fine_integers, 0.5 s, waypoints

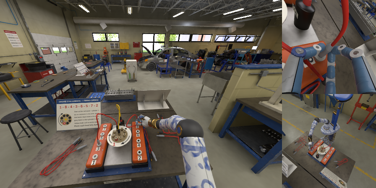R 662 365 137, 41 82 -40, 90 -42 5, 10, tips 0 -18 147, 8 9 143, -3 8 143. Base. Camera 27 173 752, 86 22 -46, 25 -97 0
66231,36516,13702,-18749,-12374,-12730,962,0,-1751,14654,781,877,14292,-346,849,14255,0,0,0

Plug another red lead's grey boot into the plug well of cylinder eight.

66265,36375,11769,-18874,-12440,-12617,1257,0,963,13080,-1365,-828,12542,1399,-804,12608,-4,0,-1
